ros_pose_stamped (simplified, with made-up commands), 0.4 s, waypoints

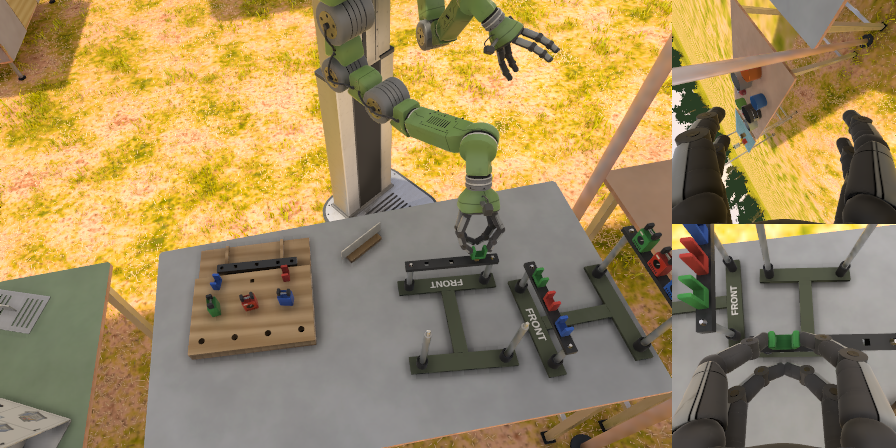R 641 -297 172, 41 -33 -85, -62 -79 0, 28, tips 19 -22 146, 18 22 146, -18 5 141, -18 -5 141. L 406 196 312, 73 26 -63, -66 3 -75, 126, tips 18 74 147, 18 -74 147, -18 -74 147, -18 74 147. Base. Camera 914 -895 1139, -48 33 -81, 66 74 -9
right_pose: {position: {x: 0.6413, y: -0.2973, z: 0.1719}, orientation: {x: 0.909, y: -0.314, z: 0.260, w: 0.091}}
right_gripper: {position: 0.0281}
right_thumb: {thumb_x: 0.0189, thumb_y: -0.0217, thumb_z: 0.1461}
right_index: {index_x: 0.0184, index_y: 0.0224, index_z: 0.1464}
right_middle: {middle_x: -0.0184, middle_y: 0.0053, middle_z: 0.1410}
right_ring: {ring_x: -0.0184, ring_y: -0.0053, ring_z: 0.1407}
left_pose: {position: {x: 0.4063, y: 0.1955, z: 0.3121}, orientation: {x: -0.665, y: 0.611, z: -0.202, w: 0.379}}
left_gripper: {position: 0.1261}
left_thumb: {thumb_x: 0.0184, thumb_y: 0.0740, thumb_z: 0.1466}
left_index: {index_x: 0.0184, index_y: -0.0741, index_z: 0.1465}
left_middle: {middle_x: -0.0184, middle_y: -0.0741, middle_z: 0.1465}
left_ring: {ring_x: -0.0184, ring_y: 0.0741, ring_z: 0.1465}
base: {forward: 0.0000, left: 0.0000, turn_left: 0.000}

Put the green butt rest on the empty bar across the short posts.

right_pose: {position: {x: 0.6419, y: -0.2969, z: 0.1441}, orientation: {x: 0.908, y: -0.316, z: 0.258, w: 0.092}}
right_gripper: {position: 0.0144}
right_thumb: {thumb_x: 0.0188, thumb_y: 0.0031, thumb_z: 0.1353}
right_index: {index_x: 0.0194, index_y: -0.0136, index_z: 0.1294}
right_middle: {middle_x: -0.0184, middle_y: -0.0097, middle_z: 0.1328}
right_ring: {ring_x: -0.0184, ring_y: 0.0088, ring_z: 0.1326}
left_pose: {position: {x: 0.4066, y: 0.1951, z: 0.3121}, orientation: {x: -0.665, y: 0.611, z: -0.202, w: 0.380}}
base: {forward: -0.0002, left: 0.0002, turn_left: 0.000}
